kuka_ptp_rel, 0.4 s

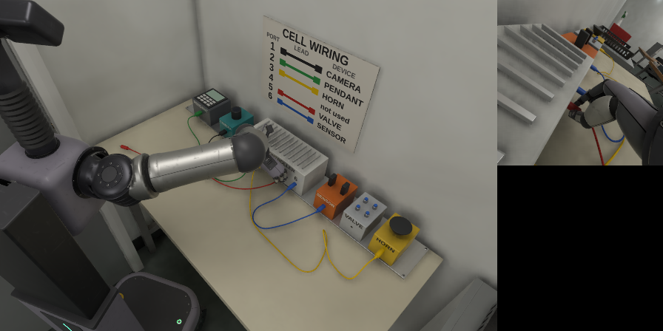R joints 116 63 32 98 66 82 -14, 439 -440 52, 27 -16 -95, -52 -85 0, 1, tips 12 30 103, 13 50 105, 6 38 52, -8 37 46. Torso joints 767. Base. Camera -305 -591 905, 65 23 -72, 33 -94 -1

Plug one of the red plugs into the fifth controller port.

PTP_REL {A1 -0.39, A2 -0.50, A3 0.21, A4 -0.88, A5 0.37, A6 -0.33, A7 -0.36}
GRIP(0.0)
